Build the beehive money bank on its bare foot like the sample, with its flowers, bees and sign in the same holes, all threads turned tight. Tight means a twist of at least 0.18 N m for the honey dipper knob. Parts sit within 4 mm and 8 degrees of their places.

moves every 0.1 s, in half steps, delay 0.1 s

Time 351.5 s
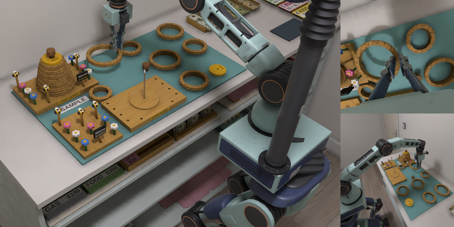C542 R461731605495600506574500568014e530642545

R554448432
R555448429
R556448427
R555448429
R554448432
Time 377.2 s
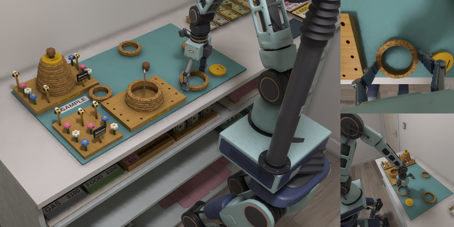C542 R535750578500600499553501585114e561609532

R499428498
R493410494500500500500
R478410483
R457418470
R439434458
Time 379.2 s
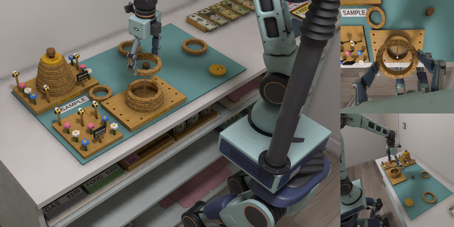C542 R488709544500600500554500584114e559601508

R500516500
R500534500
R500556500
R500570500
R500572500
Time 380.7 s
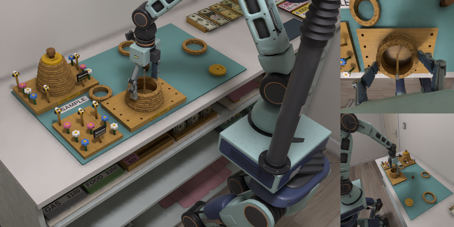C542 R488735544500600500554500584114e548608515

hold
hold
hold
hold
R498488501
R498468501
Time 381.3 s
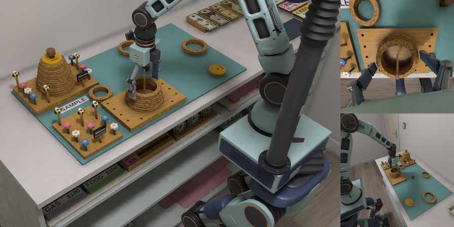C542 R488734544500600500554500584126e549607515

R500442500
R502418499
R505402507
R511400521
R523428545499500498504
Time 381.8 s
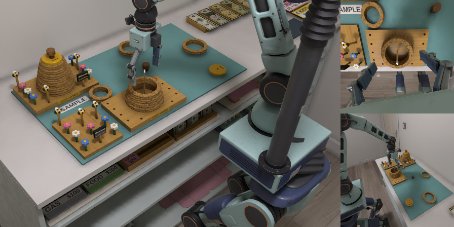C542 R489714545500600500554500584126e559602509

R538474571
R546512589
R549530592
R548536588
R546538589
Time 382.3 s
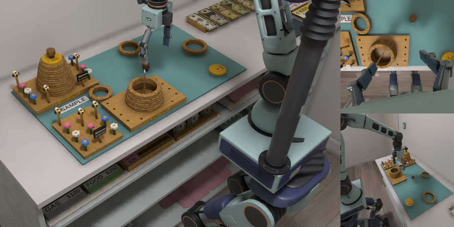C542 R500712565500600499554500584126e560603517

R549538590
R548538588
R549536590
R549538590
R547536586
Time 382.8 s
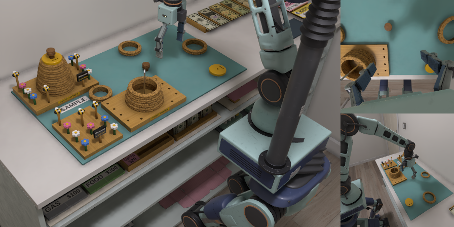C542 R512722590500600499554500584130e558610531

R548536588
R548536588
R545536587
R545536587
R548536588
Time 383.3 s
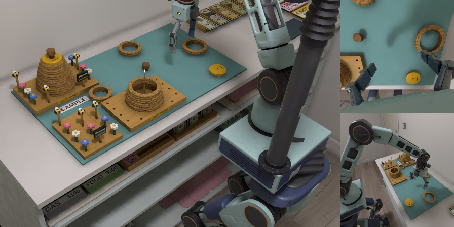C542 R525732614500600499554501584130e559621548

R548536588
R546536585
R539532573
R530524557
R517512534
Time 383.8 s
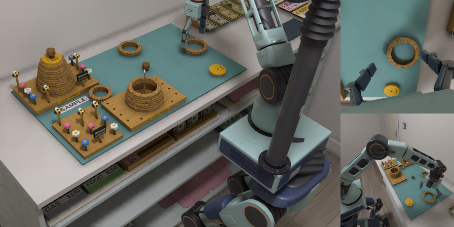C542 R537742636500600499554501584130e563635562

R505504513
hold
R500498500
hold
R498508496
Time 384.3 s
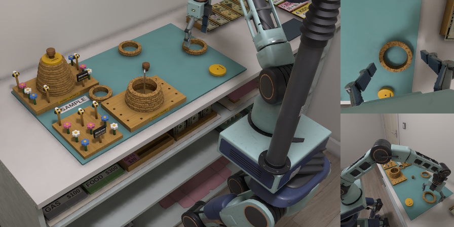C542 R538743639500600500554500584130e563636563

R498520490
R497530488
R498534494
R499528498
R500514500
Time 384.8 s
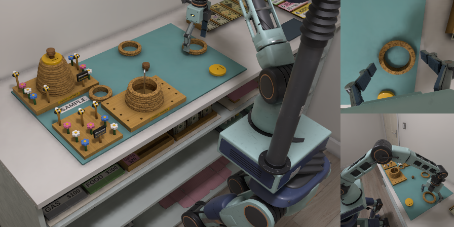C542 R538749637500600500554500584130e562638564

hold
hold
R500500500500500500466
hold
hold
hold
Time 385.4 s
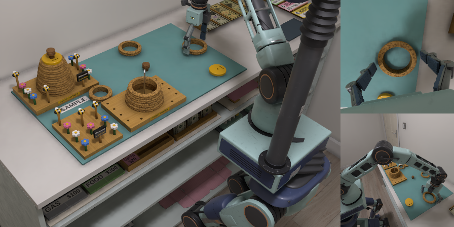C542 R538750637500600500554500584118e562638564

hold
hold
hold
hold
R500480500
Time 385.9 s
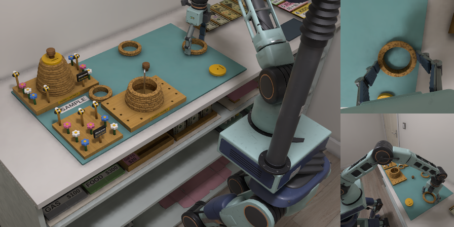C542 R538750637500600500554500584106e562638564

R498458496
R487442475
R473440451
R460446430
R455458419
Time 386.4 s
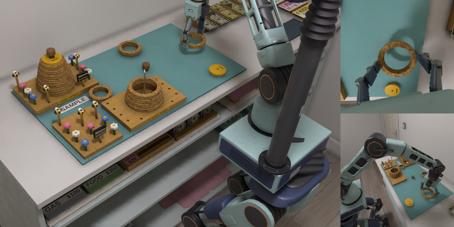C542 R533736628500600501554499584106e561626555

R453466414
R452464412
R452464412
R453466414
R452466412
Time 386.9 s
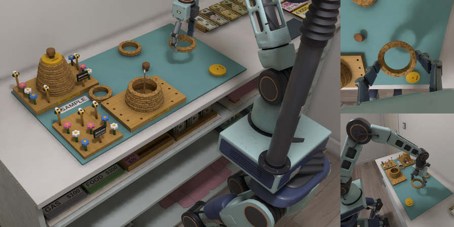C542 R520727604500600501554499584106e559613538

R452464412
R453464414
R452464412
R452464412
R452466412
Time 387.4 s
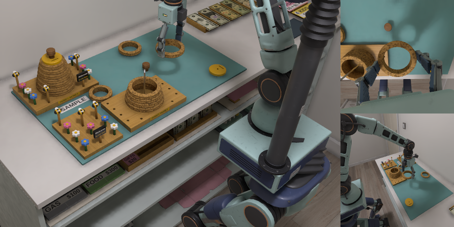C542 R507717580500600501554499584106e560605523

R453466414498500501500
R453464414
R453464414
R453466414
R453470414
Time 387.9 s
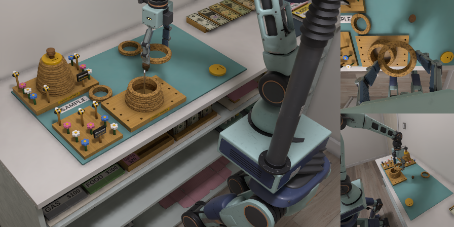C542 R495708556500600501554499584106e561601511

R455478419
R469502446
R489526479
R498526494
hold
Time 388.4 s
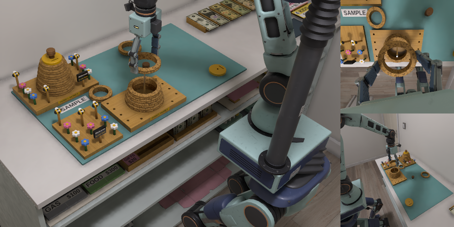C542 R488709544500600500554500584106e560601509

hold
hold
R501520502
R501542502
R501564502
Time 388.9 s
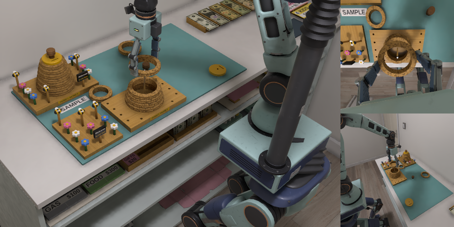C542 R488713544500600500554500584106e558602510

R500574500
R500568500
R500550500
R500532500
R500520500
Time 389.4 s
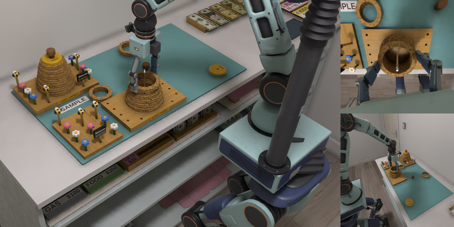C542 R488729544500600500554500584106e551606514

R500510500
hold
hold
R500500500500500500512
hold
hold
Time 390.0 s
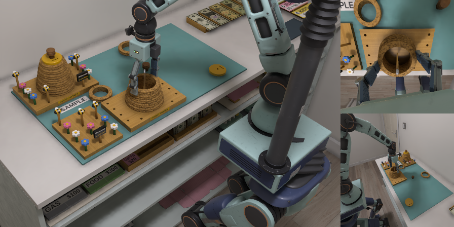C542 R488730544500600500554500584108e551606514

hold
hold
hold
R501490502
R500470500
R497460514501500502503
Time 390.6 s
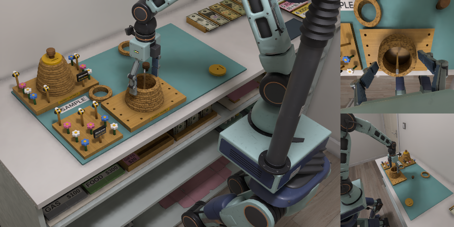C542 R488728544500600500554500584118e552605513

R491464541
R486480569501500502500
R482506586502500504500
R480522597504500505500
R481526599504500505500
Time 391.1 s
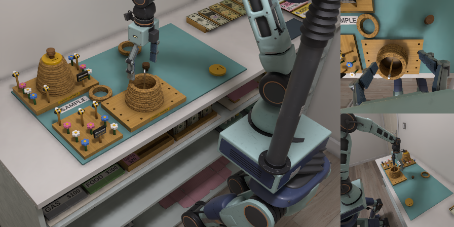C542 R485724560498600501554500584121e549609521

R480526597505500507500
R480524597505500507500
R478524598504500505500
R478526598504500505500
R479526600505500507500
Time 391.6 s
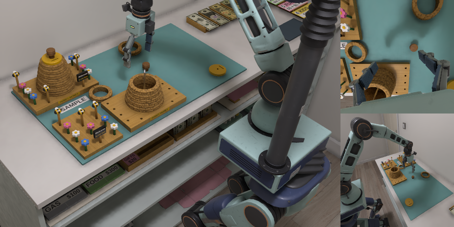C542 R479730586493600504553500585121e543621536

R481526599505500507500
R480524597505500507500
R479526600505500507500
R480524597505500507500
R479524595505500507500
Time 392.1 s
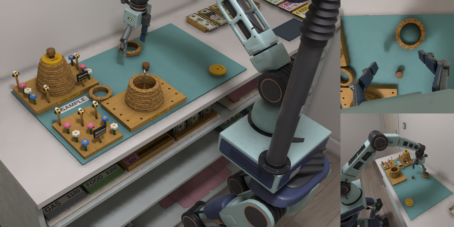C542 R474737614488599507553501585121e538639551

R482520581
R487516562503500503500
R491508534503500503500
hold
hold
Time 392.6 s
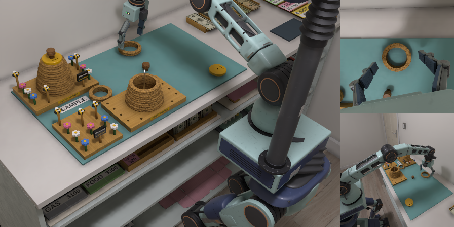C542 R470742630486599508553501585121e536655559

hold
R500500500
R499508498
R497520493
R496530491
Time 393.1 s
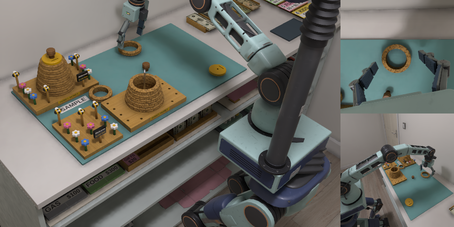C542 R470743630485598509553500585121e536654558

R498534494
R502528499
hold
R500502500
hold
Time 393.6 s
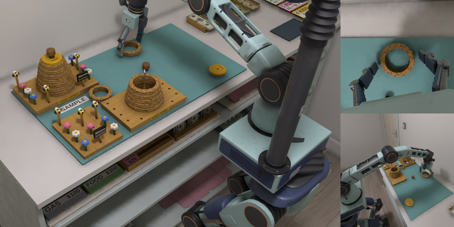C542 R470749629485598509553500585121e535656559

R500500500500500500465
hold
R500500500
hold
hold
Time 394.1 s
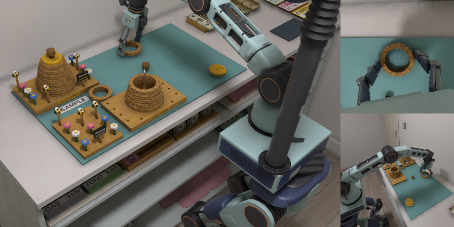C542 R470749629485598509553500585096e535656559

hold
hold
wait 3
R500482500
R499458498
R502430490
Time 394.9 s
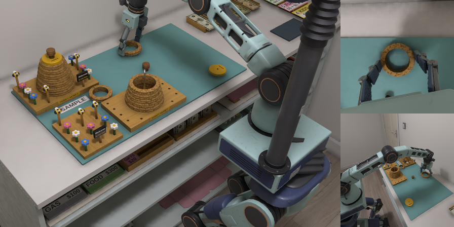C542 R470746629485598509553500585096e536654558

R505414481
R512426452
R516446424
R518460408
R520464403
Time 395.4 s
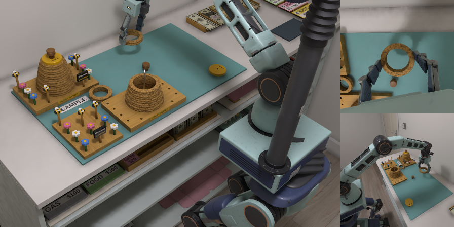C542 R472729616485598510553500585096e541631547

R522466404
R521466406
R521464405
R519464405
R521466405499500498500
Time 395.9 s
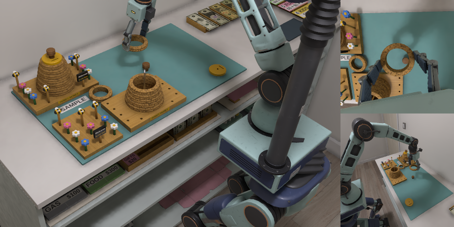C542 R478719590485598510553500585096e550612529

R519466405
R519466405
R521464405
R521464405
R520466407
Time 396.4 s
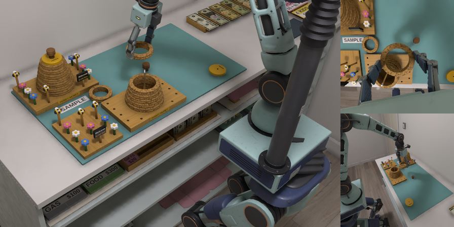C542 R484709564485598510553499585096e561601512

R520470407
R518480414
R511504443
R505526476
R500524496
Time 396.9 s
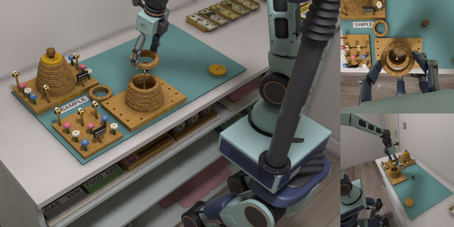C542 R488706544485598510553499585096e569598503

R499508498498500501500
hold
hold
R499516503
R499534503
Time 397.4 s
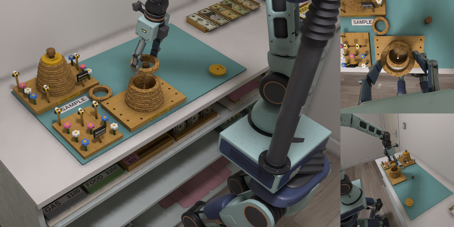C542 R488708544485598509553500585096e568598504

R500554500
R500562500
R500554500
R500538500
R502524499
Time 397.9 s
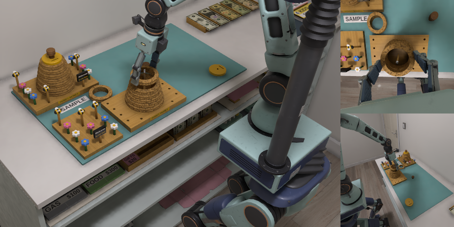C542 R488722544485599509553500585096e562600508

R500516500
R500508500
hold
hold
hold
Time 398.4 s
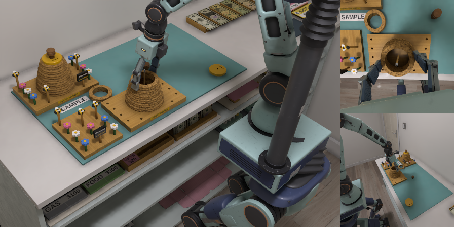C542 R488725544485598509553500585096e561601508

R500500500500500500512
hold
hold
hold
R500498500
R500484500
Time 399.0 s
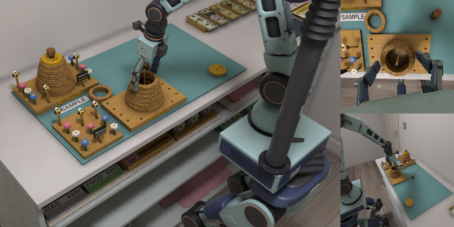C542 R488725544485598509553500585108e561601508

R496468502
R483464505499500498500
R461474510498500494500
R439506515495500493500
R425534518495500493500
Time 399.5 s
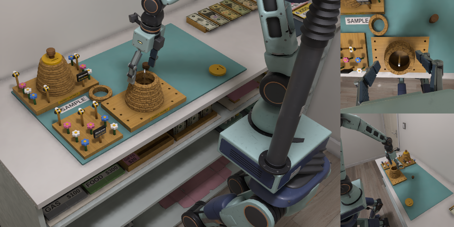C542 R482718545487599508553500585108e556603511

R424548521494500492500
R422548522494500492500
R420548521495500493500
R422546520498500494500
R423546519497500493500
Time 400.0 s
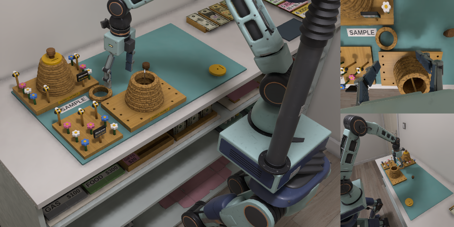C542 R461731551496600503553500585108e533620521

R432544518495500493500
R453540513
R477532507
R492516501
R498504501
